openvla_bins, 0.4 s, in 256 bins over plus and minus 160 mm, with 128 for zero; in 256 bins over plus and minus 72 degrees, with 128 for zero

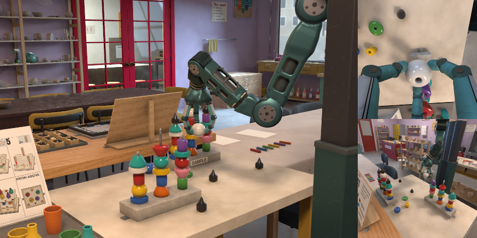R 68 34 1473, 2 98 19, 9 19 -98, 41, tips 0 -27 151, 25 15 152, -26 15 152. Base. Camera 549, -1 -98 -19

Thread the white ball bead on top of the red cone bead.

77 104 84 128 107 124 45 128 128 128 128 129 127 128 129 128 128 128 128
